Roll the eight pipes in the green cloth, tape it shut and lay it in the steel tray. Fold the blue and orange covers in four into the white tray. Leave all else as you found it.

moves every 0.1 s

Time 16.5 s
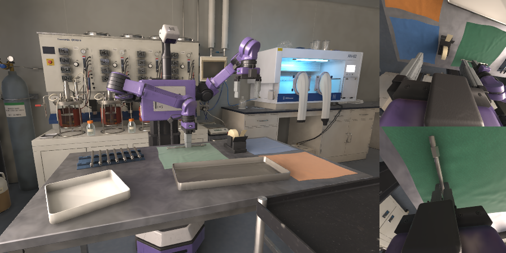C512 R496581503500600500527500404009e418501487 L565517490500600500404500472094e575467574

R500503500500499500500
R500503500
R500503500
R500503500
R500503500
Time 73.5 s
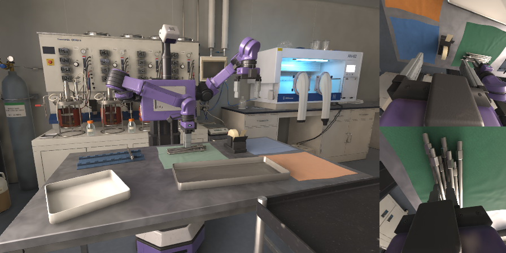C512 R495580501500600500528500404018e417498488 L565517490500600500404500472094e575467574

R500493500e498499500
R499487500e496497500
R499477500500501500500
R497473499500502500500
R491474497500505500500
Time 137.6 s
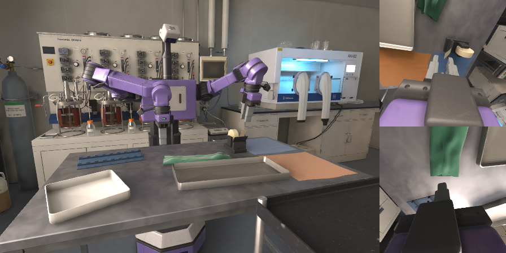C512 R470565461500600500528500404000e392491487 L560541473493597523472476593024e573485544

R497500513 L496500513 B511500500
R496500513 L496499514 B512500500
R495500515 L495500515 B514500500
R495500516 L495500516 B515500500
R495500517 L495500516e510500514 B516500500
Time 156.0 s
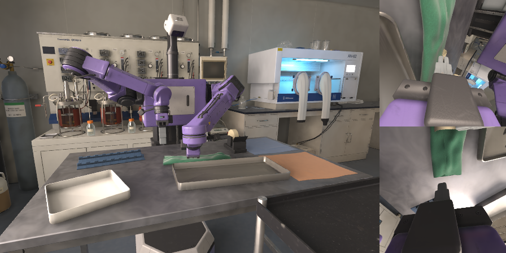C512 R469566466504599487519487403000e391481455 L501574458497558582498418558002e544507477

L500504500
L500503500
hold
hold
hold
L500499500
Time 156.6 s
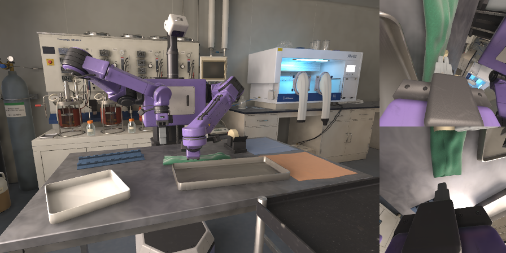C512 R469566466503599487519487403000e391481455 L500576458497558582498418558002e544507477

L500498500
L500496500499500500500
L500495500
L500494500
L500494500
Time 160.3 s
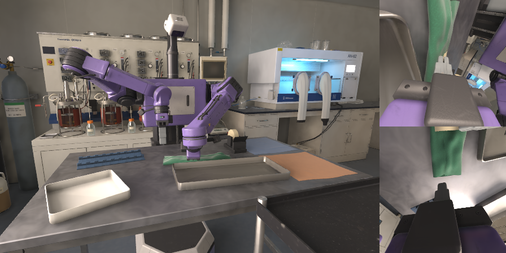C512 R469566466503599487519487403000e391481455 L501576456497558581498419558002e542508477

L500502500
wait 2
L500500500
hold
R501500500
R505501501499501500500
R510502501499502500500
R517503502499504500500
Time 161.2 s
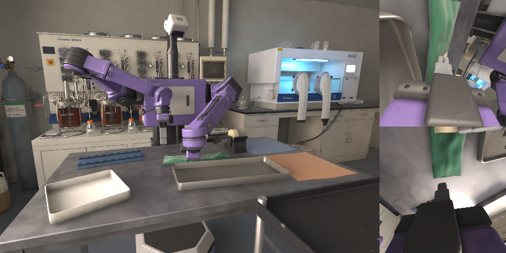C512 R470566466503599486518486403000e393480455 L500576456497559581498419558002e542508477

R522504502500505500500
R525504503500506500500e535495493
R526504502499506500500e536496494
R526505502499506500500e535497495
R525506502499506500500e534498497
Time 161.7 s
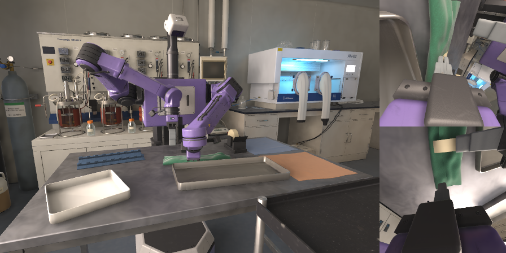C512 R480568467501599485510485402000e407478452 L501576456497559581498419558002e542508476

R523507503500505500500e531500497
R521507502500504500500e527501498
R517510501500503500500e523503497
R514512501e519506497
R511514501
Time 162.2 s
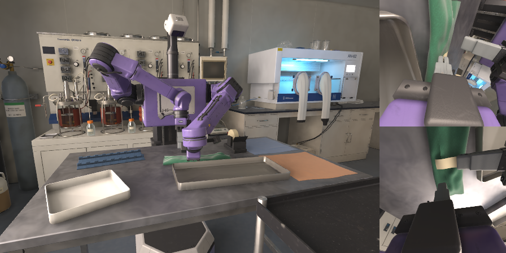C512 R489572468500599485504485401000e419478451 L501576456497559581498419558002e542508476

R509514501
R508512500
R506509500
R503505500
hold
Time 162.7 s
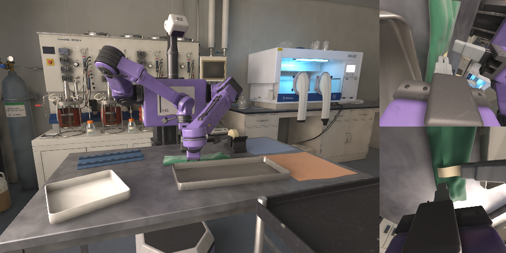C512 R492577468500599485504485401000e424481450 L501576456497559581498419558002e542508477

R500501500
hold
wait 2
R500501500
hold
R500502500
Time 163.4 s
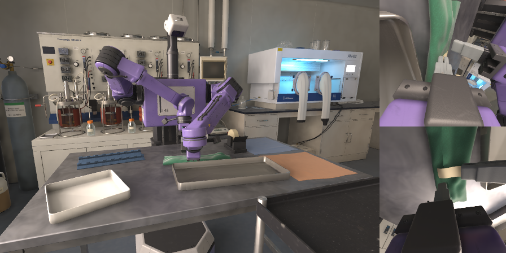C512 R492577468500599485504485401000e424481450 L501576456497559581498419558002e542508477

R500502500
R500502500
R500502500
R500502500
R500502500
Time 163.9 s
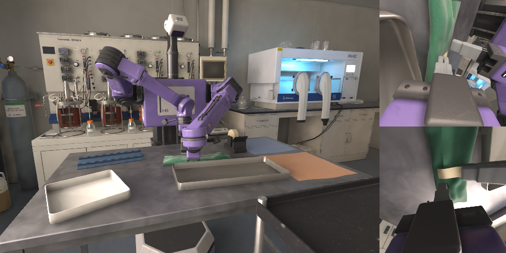C512 R492578468500599485504485401000e425481449 L501576456497559581498419558002e542508477

R500502500
R500502499
R500502499
R500502499
R500502500
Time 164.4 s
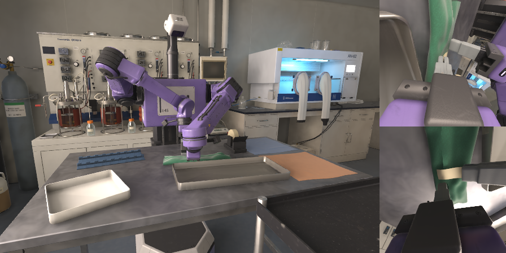C512 R492579467500599485504485401000e425482449 L501576456497559581498419558002e542508477

hold
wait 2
R500501500
hold
R500502500
R500502500
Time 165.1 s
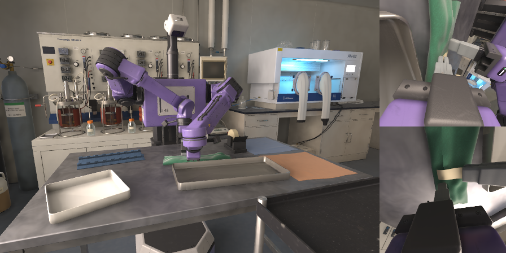C512 R492580467500599485504485401000e425482449 L501576456497559581498419558002e542508477

R500502500
R500502500
R500502500
R500502500
R500502499
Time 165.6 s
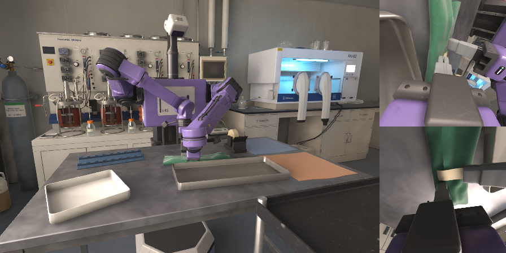C512 R492581467500599485504485401000e426482449 L501576456497559581498419558002e542508477

R500503499
hold
hold
R500502500
hold
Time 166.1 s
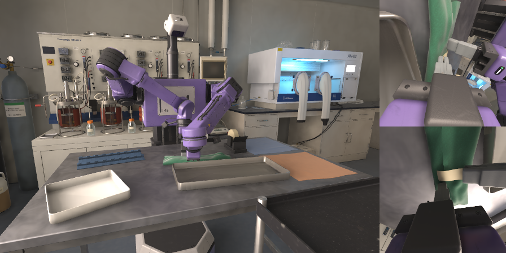C512 R492581467501599485504485401000e426483449 L501576456497559581498419559002e542508477

hold
hold
hold
L500499500
L500497500
L500496501
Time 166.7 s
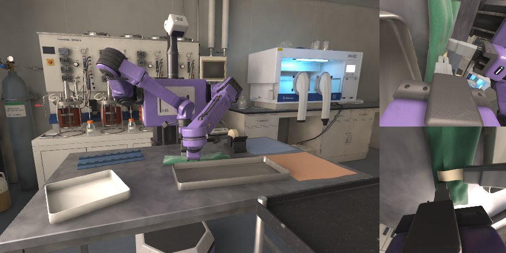C512 R492581467501599485504485401000e426483449 L501576456497559581498419559002e542508477

L500494502
L500494503501500500500
L500493503
L500493502
L500493502
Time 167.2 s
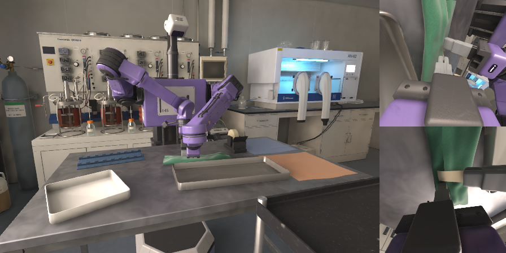C512 R492581467501599485504485401000e426483449 L501573457497558581498419558002e543506477

L500494502
L500494502500500500500
L500495501
L500495501499500500500
L500495501
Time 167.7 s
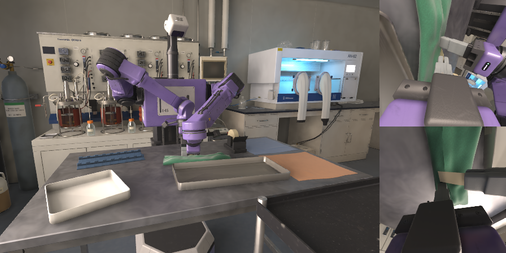C512 R492581467501599485504485401000e426483449 L500571458497558581498419558002e544503477

L500495501499500500500e506498501
L500496501499500500500e506497502
L500496501
L500496501499500500500
L500495501
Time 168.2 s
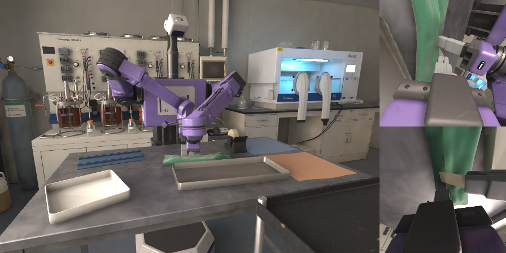C512 R492581467501599485504485401000e426482449 L500569459497560580498420560002e546502478

L500495501499500500500
L500495501499500500500
R499501499 L500496501
L500496501499500500500
R499501499 L500496501
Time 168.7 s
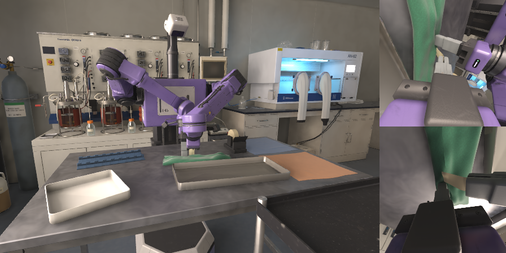C512 R492581467500599485504485401000e426483449 L500567459497561579498421561002e547500478

R500502500 L500496501499500500500
L500497501
hold
L500499500
hold
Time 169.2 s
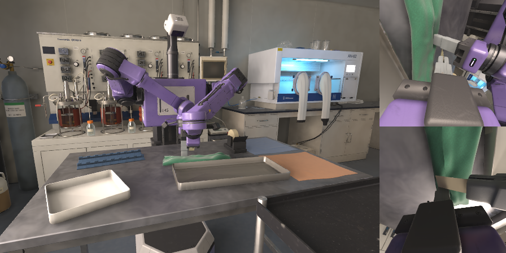C512 R492581467500599485504485401000e426483449 L500566460497562579498421562002e547498479

hold
L500502501501500500500
L500504501502500500500
L500507502503500500500
R500502499 L500508502504500500500
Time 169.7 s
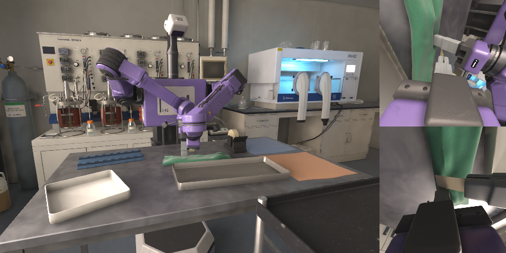C512 R492581467500599485504485401000e426483449 L500567460497560580498420560002e547499478

L500509503505500500500
L500510504505500501500
L500510503505500501500
L500508502
L500507500502500500500
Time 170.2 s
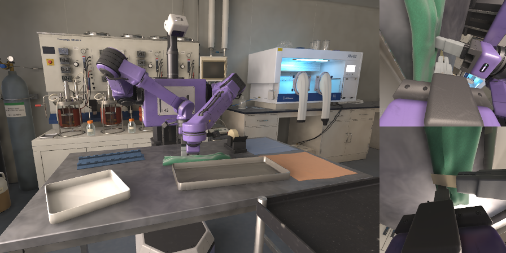C512 R492581467500599485504485401000e426483449 L500571462497555584498416555002e545504477

L500506499
L500506499
L500506500
L501505500
L501504499
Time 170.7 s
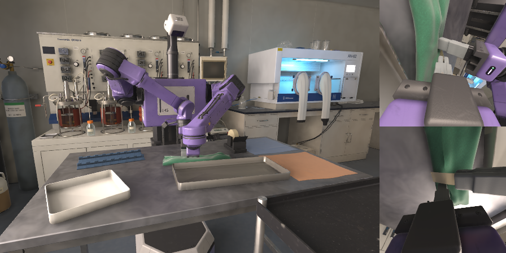C512 R492581467500599485504485401000e426483449 L500573461497554584498416554002e545506477

hold
hold
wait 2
L500501499
L500502498501500500500
L500503498
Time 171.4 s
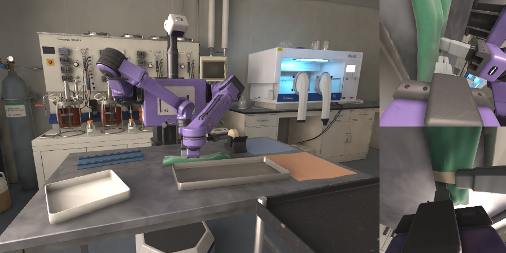C512 R492581467500599485504485401000e426483449 L500574461497554584498416554002e544506477

L500504498
L500504498
L500504497
L500503497
L500503497
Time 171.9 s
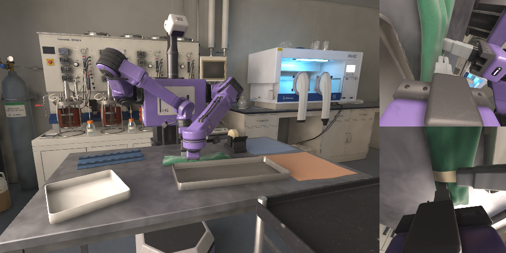C512 R492581467500599485504485401000e426483449 L500575460497554584498416554002e543508477

L500503497
L500503498
L500503498
hold
hold
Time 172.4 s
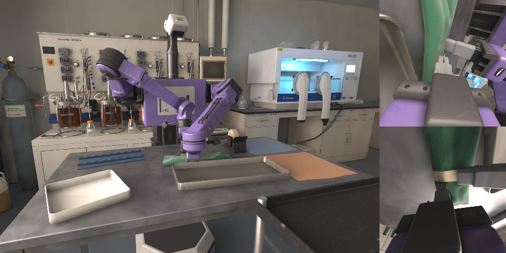C512 R492581467500599485504485401000e426483449 L500577459497554584498416554002e542510476

hold
R500499500498500500500
R500498501497500500500
R500495502494500500500
R501492503493500500500
R502490504492500500500
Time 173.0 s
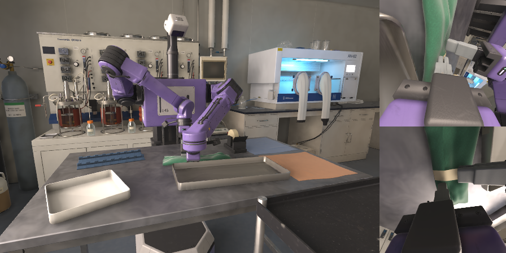C512 R492580468500598480504480402000e428480451 L500577459497554584498416554002e542510476

R503491504493500499500
R505493503495500499500
R508495502496501500500
R511497503
R513499503499500500500
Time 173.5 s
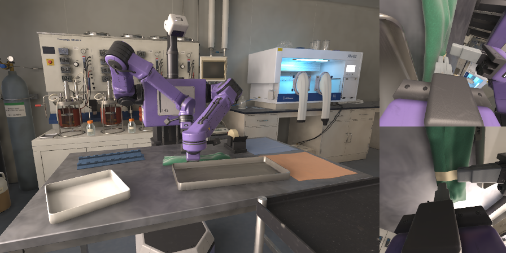C512 R495577469501596472503472404000e433476454 L500577459497554584498416554002e542510476

R513500503e510504500
R512501502e509505499
R509502501e508505499
R507504500
R504505499
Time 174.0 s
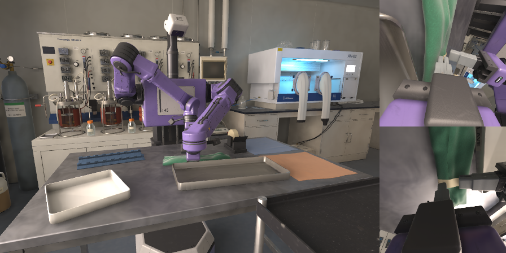C512 R500578470501596472503472404000e437477454 L500577459497554584498416554002e542510476

R502506499
R500505499
R500504499
hold
hold
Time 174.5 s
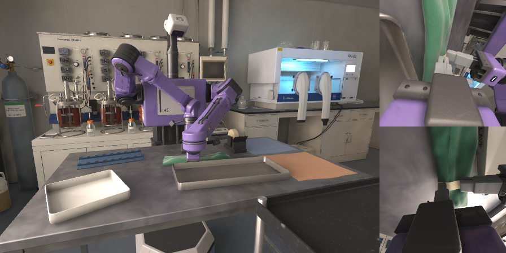C512 R500580469501596472503472404000e438478454 L500577459497554584498416554002e542510476

hold
R500500500
R500501500
R500502499
R500503499
R500503499
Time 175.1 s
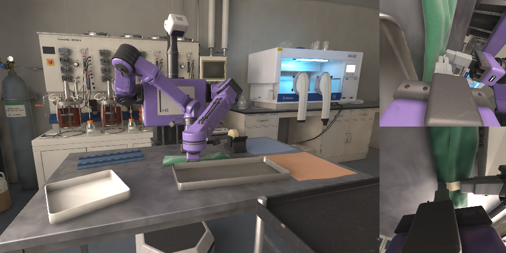C512 R500580469501596472503472404000e438479454 L500577459497554584498416554002e542510476

R500503500
R500503499
R500503499
R500503499
R500503499
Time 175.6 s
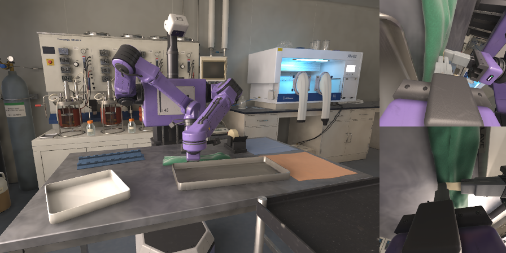C512 R500581469501596472503472404000e439479454 L500577459497554584498416554002e542509476

hold
hold
hold
R500502500
hold
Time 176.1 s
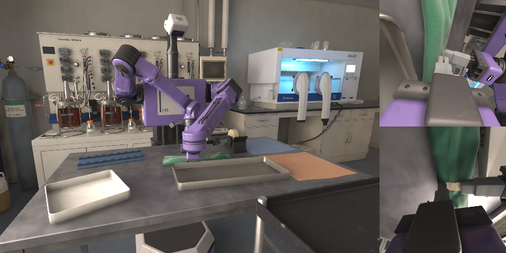C512 R500581469501596472503472404000e439479454 L500577459497554584498416554002e542510476

hold
hold
R499503499
hold
hold
hold
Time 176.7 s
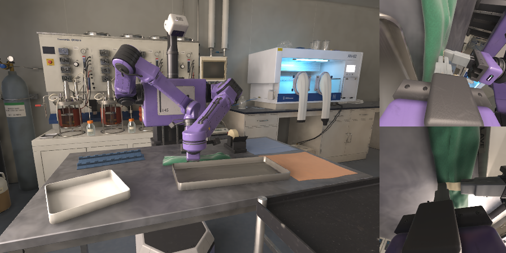C512 R500581469501596472503472404000e439479454 L500576459497554584498416554002e542510476

L500500500500500500510
L500499500500500500505
R500502500 L500499500500500500497
L500498500
L500498500500500500504
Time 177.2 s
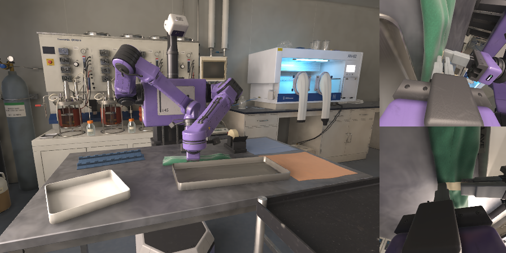C512 R500581469501596472503472404000e439479454 L500576459497554584498416554007e542509476

hold
L501498499
L501498497
L501497494
L500497492
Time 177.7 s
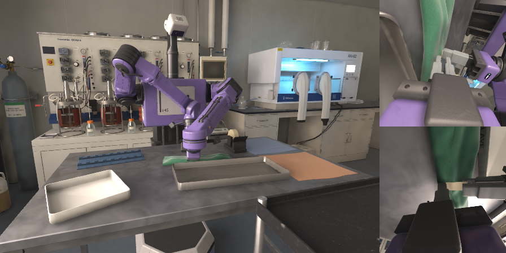C512 R500581469501596472503472404000e439479454 L500575458497554584498416554011e542509476

L500497490
L500497490
L501497489
L501497489
R499503499 L502496490499500500504
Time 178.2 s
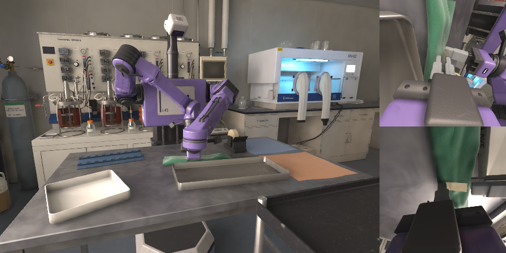C512 R500581469501596472503472404000e439479454 L501574454497554584498416554012e538511476

L503494490498500499500
R499502499 L506492491495500499505
L509489492492500499500
L512486493489500500506
L514484493486500500500
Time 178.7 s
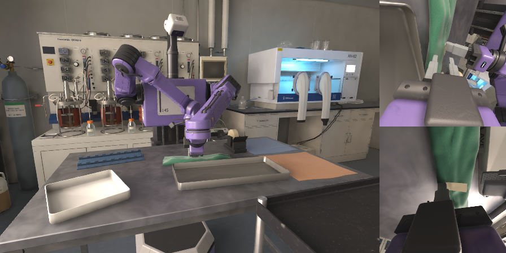C512 R500581469501596472503472404000e439479454 L504569450497562578497422562026e540506477

R500503500 L516484495485500500506
L519485497485500499500
L522488500484500499506e537471515
L526490503483500499500e542473519
L529493506482500499507
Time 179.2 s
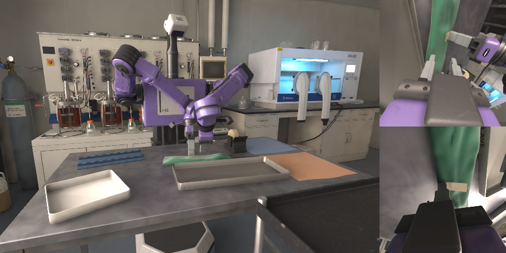C512 R500581469501596472503472404000e439479454 L512564450498578563497437577038e555493482

L531493507482500499500
L531494508481500499506
L531493508481500499500
L531494508481500499506
L532493508482500499500
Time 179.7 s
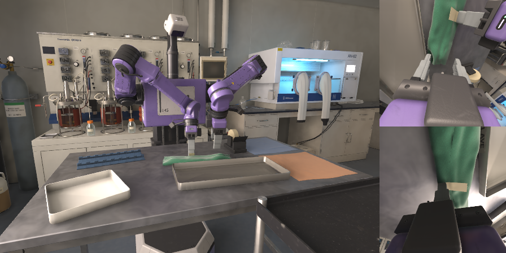C512 R500581469501596472503472404000e439479454 L526561454499593536496464593057e573483495

L529494507483501499503
L524495506486501499500e529496531
L515497504491501500500
L508498502
L503499500499500500500
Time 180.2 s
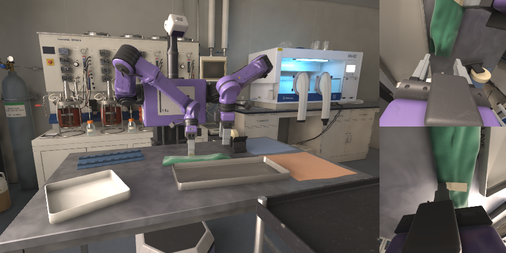C512 R500581469501596472503472404000e439479454 L534559456499598520497480598060e585481507

hold
hold
R500499499501500500500
R500497499502500500500
R500492499504500500500
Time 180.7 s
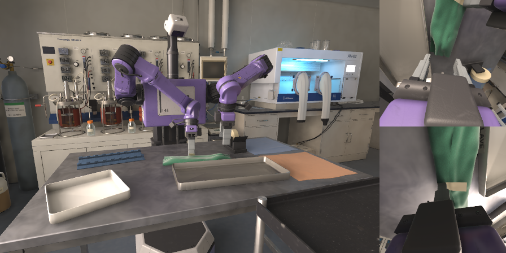C512 R500581468501596473503473404000e438479454 L534560456499598520497480598060e585481507

R499488500505500501500
R499486499506500501500
R499487497507500501500
R500491494507500500500
R501494491508500500500
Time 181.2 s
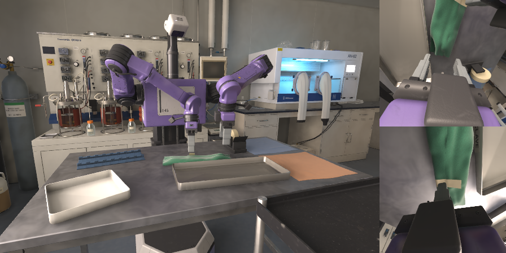C512 R500576467500598482504482402000e432479452 L534559456499598520497480598060e585481507

R501497489508500500500
R501499488509500501500
R500501489508501501500
R500502491506501500500
R500504494504500500500e494511494
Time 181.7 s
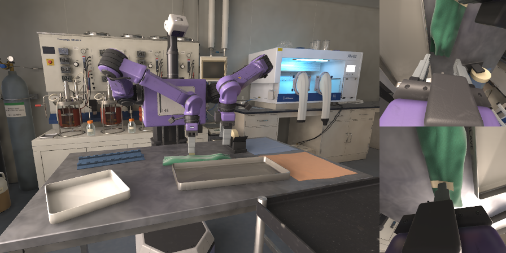C512 R500576463500600494503494400000e427483449 L534559456499598520497480598060e585481507

R500506497
R500507499
R500507500
R500506500
R500505500
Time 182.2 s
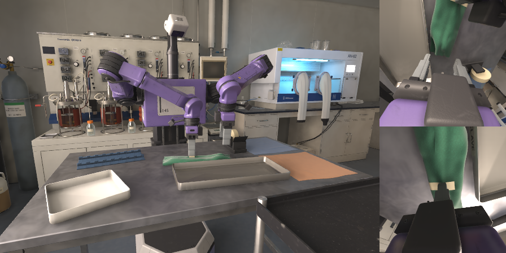C512 R500578462500600495504495400000e427486448 L534559456499598520497480598060e585481507

hold
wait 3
R500501500
R500502500
R500503500
R500503500
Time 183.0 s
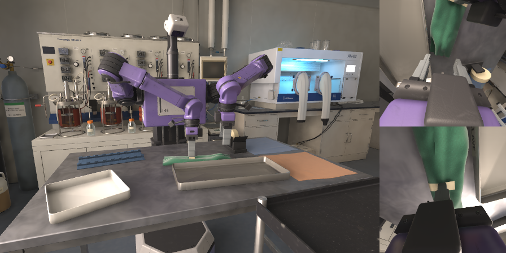C512 R500580462500600495504495400000e428487447 L534559456499598520497480598060e585481507

R500503500
R500504500
hold
R499503500
hold
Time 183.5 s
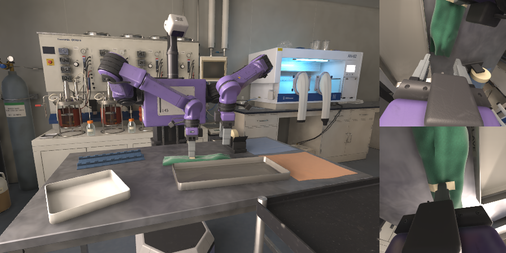C512 R500580462500600495503495400000e428487447 L534559456499598520497480598060e585481507

hold
R499502500
hold
R499503500
hold
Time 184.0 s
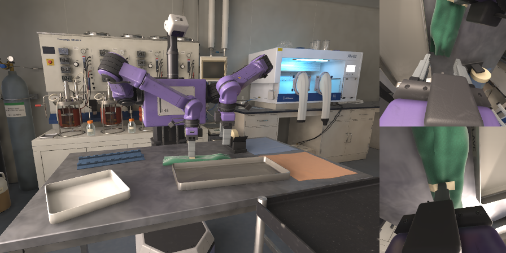C512 R500580462500600495503495400000e427487447 L534559456499598520497480598060e585481507

hold
hold
hold
hold
hold
